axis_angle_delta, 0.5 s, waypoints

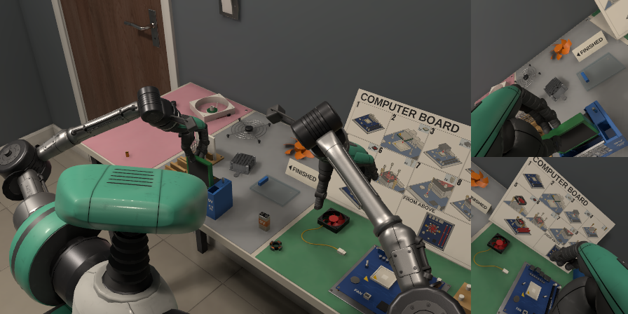R 501 -103 279, -1 0 -100, 100 0 -1, 96, tips 15 -12 123, 21 106 124, 4 106 125, -13 107 122, -28 104 102. L 502 316 158, 2 0 -100, -99 -10 -2, 7, tips 15 -35 124, 24 -57 125, 7 -57 125, -10 -42 56, -22 -42 51. Base. Camera -165 -515 901, 57 59 -58, 70 -71 -3

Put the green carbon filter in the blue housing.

right position: 0.0 0.0 0.0
left position: 0.0 0.1 -5.0; gripper: 0.0; thumb: 0.2 -1.7 -0.7; index: -0.2 0.9 -0.3; middle: -0.1 0.7 -0.4; ring: 0.0 0.0 0.0; little: 0.0 0.0 0.0
base: 0.0 0.0 0.0
